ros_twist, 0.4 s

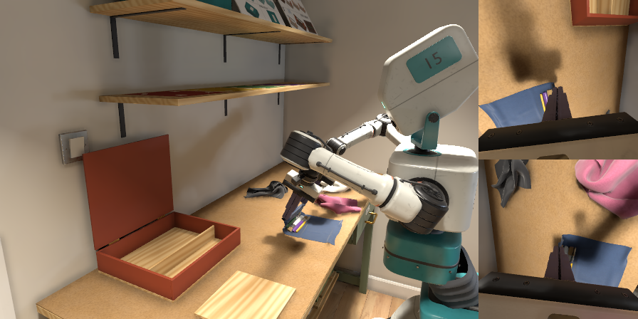R 484 -186 78, 42 10 -90, -91 -1 -42, 2. L 486 -5 78, 42 -9 -90, 91 1 42, 1. Base. Camera 30 1109 596, 49 -83 -25, -86 -51 -1

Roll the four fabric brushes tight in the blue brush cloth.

right_twist: {linear: {x: 0.000, y: 0.000, z: 0.000}, angular: {x: 0.00, y: 0.00, z: 0.00}}
right_gripper: {position: 0.001}
left_twist: {linear: {x: -0.001, y: 0.000, z: 0.001}, angular: {x: 0.01, y: -0.02, z: -0.01}}
left_gripper: {position: 0.000}
cmd_vel: {linear: {x: 0.000, y: 0.000}, angular: {z: 0.000}}
